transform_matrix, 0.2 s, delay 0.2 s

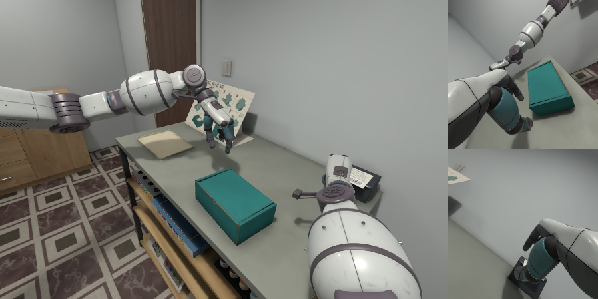R 1034 -210 106, 73 20 -66, 62 22 75, 29, tips 21 24 154, 22 92 155, 9 54 92. L 794 111 157, 2 -11 -99, -16 98 -11, 31, tips 21 -23 153, 21 -94 155, 9 -54 93. Base. Camera 346 -378 509, 61 63 -48, 74 -67 5
right matrix: -0.298 0.619 0.727 1.034 0.954 0.220 0.204 -0.210 -0.034 0.754 -0.656 0.106; gripper: 0.029; thumb: 0.021 0.024 0.154; index: 0.022 0.092 0.155; middle: 0.009 0.054 0.092
left matrix: -0.987 -0.157 0.023 0.794 -0.159 0.981 -0.108 0.111 -0.006 -0.110 -0.994 0.157; gripper: 0.031; thumb: 0.021 -0.023 0.153; index: 0.021 -0.094 0.155; middle: 0.009 -0.054 0.093
base: 0.000 0.000 0.000

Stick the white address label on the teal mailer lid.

right matrix: -0.089 0.595 0.798 1.036 0.996 0.066 0.063 -0.247 -0.015 0.801 -0.599 0.094; index: 0.021 0.092 0.155
